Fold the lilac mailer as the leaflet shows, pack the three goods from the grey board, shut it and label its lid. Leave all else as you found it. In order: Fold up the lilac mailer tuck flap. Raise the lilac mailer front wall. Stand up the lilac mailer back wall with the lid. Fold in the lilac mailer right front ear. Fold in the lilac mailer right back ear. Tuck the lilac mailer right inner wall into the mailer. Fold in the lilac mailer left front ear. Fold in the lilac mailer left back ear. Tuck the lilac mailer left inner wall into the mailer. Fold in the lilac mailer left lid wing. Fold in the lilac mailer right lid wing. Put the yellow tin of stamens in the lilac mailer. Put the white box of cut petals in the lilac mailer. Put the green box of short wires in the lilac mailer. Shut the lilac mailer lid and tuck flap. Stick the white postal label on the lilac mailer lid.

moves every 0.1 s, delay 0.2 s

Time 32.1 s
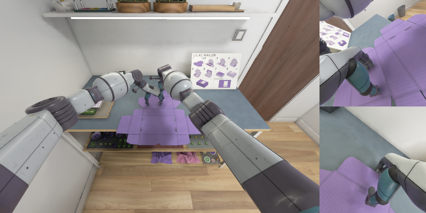C545 R503654445501599483496517598029t524524633i525593635m509555593e549592324 L489652410500600501400500492071t522488654i530396655m506396655e402581321 E500545

R512494488498480500500i500497499 Lt500490499i500506499m500504499
R513496486498481501500i500495498 Lt500489499
R513498484498481501500i500492498 Lt500490500
R512503479498483501500i501490498 Lt500492500i499506500m500500501
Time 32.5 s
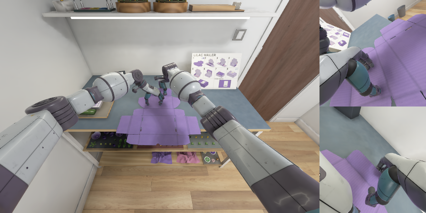C545 R507649438506599484470517594032t524524633i524598636m508554593e561597321 L489652410500600500400500492071t522488653i530396655m506397654e402581320 E500545

R510509474498486500500i501488498 Lt500495500i499505500
R508516474498491500500i501487497m500500501 Lt500496500i499504501m500498501
R504519481497496501500i501489498 Lt500497500i499503500
R501514490i501491498 Lt500497500
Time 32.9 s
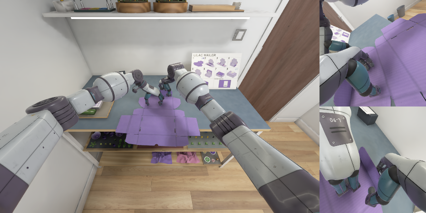C545 R512647428510599487447516583031t525524633i524595635m509554593e574604315 L489652410500600500400500492069t521487653i531396654m506400654e402581321 E500545

R500509497498499500500 Lt500497500i499501500
R500501503i500498500 Lt500498501
R501490509 Li499501501
R506476510499498500500i499501501 L498516501
